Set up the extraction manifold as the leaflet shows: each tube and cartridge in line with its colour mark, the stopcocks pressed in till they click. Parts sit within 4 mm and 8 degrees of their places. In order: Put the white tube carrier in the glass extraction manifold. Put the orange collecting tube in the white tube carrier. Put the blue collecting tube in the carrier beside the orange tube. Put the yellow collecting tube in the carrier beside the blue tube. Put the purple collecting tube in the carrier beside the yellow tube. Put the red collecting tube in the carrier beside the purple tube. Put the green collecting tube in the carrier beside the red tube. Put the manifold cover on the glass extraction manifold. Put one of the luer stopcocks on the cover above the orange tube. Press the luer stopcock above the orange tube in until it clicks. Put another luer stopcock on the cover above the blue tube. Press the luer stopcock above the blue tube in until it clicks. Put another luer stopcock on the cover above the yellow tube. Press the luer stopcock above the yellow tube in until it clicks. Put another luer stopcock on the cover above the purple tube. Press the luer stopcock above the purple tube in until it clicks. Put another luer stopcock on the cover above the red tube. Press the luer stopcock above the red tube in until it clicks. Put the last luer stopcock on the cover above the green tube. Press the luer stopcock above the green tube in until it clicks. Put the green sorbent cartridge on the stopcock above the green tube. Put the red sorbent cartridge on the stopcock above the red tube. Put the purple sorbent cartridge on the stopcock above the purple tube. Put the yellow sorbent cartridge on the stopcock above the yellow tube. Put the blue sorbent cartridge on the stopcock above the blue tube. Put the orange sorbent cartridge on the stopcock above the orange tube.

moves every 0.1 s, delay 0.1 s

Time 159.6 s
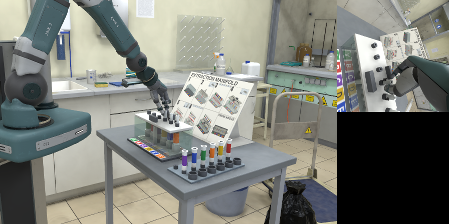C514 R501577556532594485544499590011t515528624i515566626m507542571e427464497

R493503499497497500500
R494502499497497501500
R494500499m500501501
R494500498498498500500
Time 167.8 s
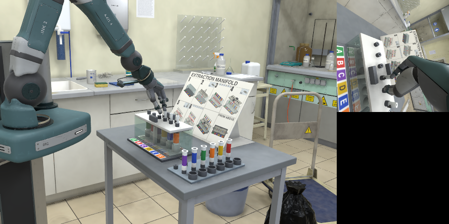C514 R499574551536592486543498590015t515524624i515566624m506543574e423462494

R502491500i500515502
R507487498499502501500
R514485493500504501500i500500499
R526490485500507501500i500493499
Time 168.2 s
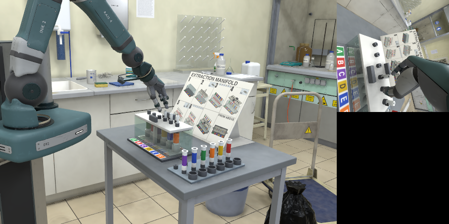C514 R500571551534593484544500590026t515522624i515581626m506543574e421461492

R536498479500509501500i500492499
R541505475500511501500
R542507472500511500500i500497500
R540509469500511500500
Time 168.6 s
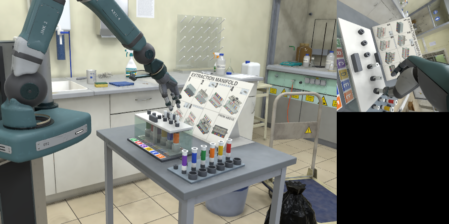C514 R513569543530593480554500584023t515521624i515574625m506543574e426462492

R539512467500510500500
R536517468500510500500
R533522469501509500500
R526527473501508500500
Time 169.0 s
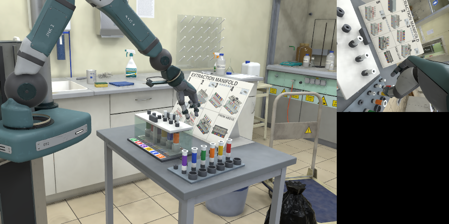C514 R529574531526594476566501575022t515521624i515573625m506543574e437466492

R519532478500506500500
R512529486
R505523493500502499500
R501513497
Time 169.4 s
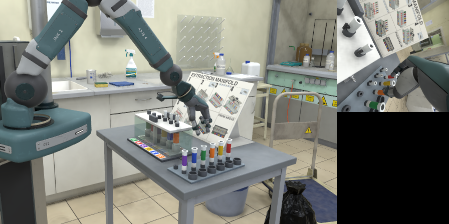C514 R537586522523594475573501569022t515521624i515573625m506543574e448473493

hold
R500500499500500500500
hold
R500501500t500504500i500495500
R500509501
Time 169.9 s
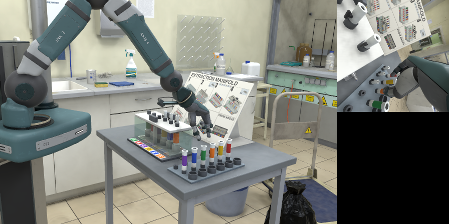C514 R537590521523594475573500568022t515521624i515573625m506543574e450474493

R500517501t500504500i500495500
R500522500t500504500i500495500
R500524500t500504500i500495500
R500523500t500504500i500495500
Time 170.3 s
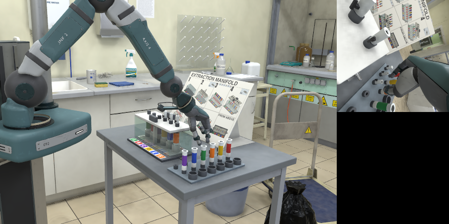C514 R537596521523594475573500568015t515525624i516568626m506543574e453477494

R500520500t500504500i500495500
R499512500t500504500i500494500
R499504500t500504500i500494500
Rt499505500i500494500
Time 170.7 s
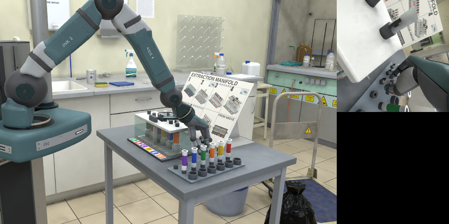C514 R537604521523594475573500568008t515530624i516562626m506543574e458481496

Rt500505500i501494500
Rt500505500
R500498500t501503499i501495498
R500491500t501506497i501491496m501500497
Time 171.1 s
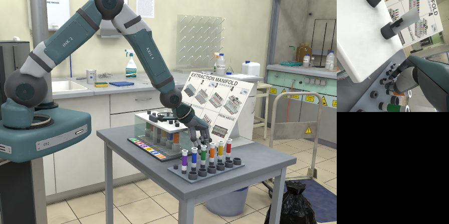C514 R537604522523594475573500568002t515534625i516558627m506543574e458481496

R500481500t501509497i502490496
R497469503500499500500t501510497m500500497
R494461508500498500500t501511497i502491497m500500497
R489457516500496500500m500500497
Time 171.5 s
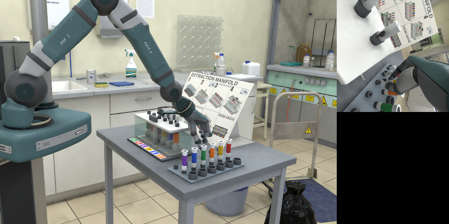C514 R537596522524594475573500569000t515534624i517556625m507543572e453477495

R484458524500494500500t501507498i500493498m500500497
R478462530500493500500t501504499i499495499m500500497
R474467533500492501500t502505498i500494498m500500497
R471472536500491501500t502507498i501492497
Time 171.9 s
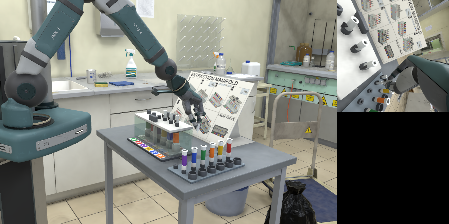C514 R531579531526594477567499574000t515534624i516556626m506543568e441469494

R468476537500490500500t502508498m500501498
R465479537500490500500t501510497i501491497m500501498
R463481536500490501500t501511497m500501498
R460485536500489501500i501490497m500501498
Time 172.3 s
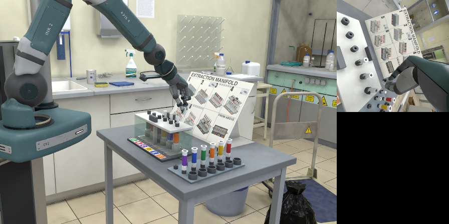C514 R518568546529594481556500583001t516534624i516555625m506544565e430464494

R459490535500489500500i502490496
R460501531500490500500m500500498
R464512526500491500500
R475520518500494500500
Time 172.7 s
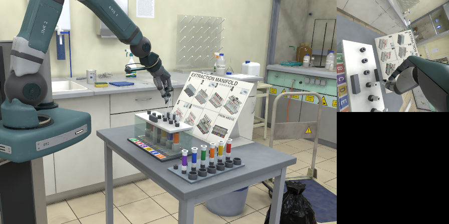C514 R502564559531594485543500590001t515535624i516555625m506545563e422462494

R487521510
R495514504500499501500t502509498i501492498
Rt502506499i500495499m500500501
Rt502504499i500496499m500500502
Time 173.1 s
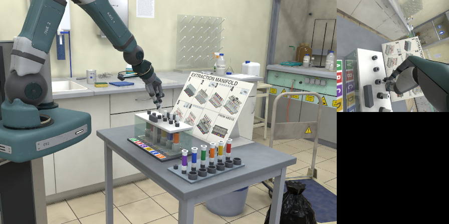C514 R496572564532594487538500593000t515535624i517556625m506545562e424463497

Ri500495498m500500503
R500500500501500499500
R499501500501499497500m500499502
R497502501501497496500
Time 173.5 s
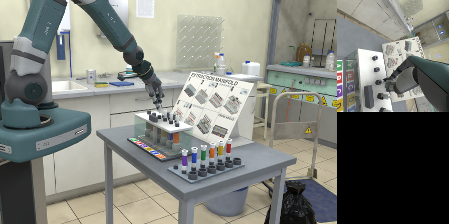C514 R496572564532594487537500593002t516534624i516556626m507545565e424463498

R497504501501497497500
R499507500501499498500
R500509500
R500509500
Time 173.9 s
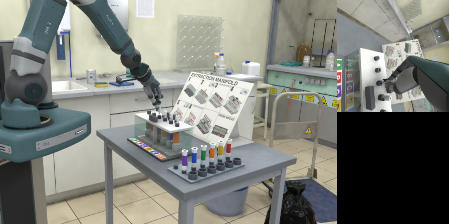C514 R495574565536593490535497594001t516534624i516556626m507544566e424463498

R500506500
hold
hold
hold
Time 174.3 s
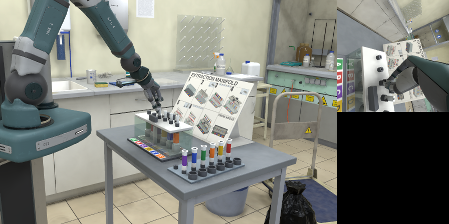C514 R495576565536593490535497594001t516534624i516556625m507544566e425464499

Rt500502499i501498499
Rt500499500i500499500
Rt500498500i500502500
Rt500496500i499504500
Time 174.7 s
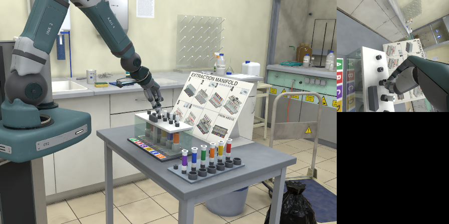C514 R495576565536593490535497594002t516533624i516557626m507544566e425464499

Rt500493500i499509500m500500502
Rt499496500i499508500m500501503
Rm500501504
Rm500501504
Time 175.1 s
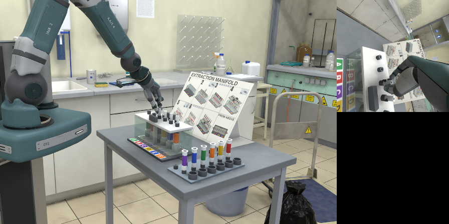C514 R495576565536593490535497594012t516528624i515564626m507544568e425464499

R499501499499499500500m500500502
R498503499498499501500m500500502
R497504499497498501500m500500502
R497503499497498501500
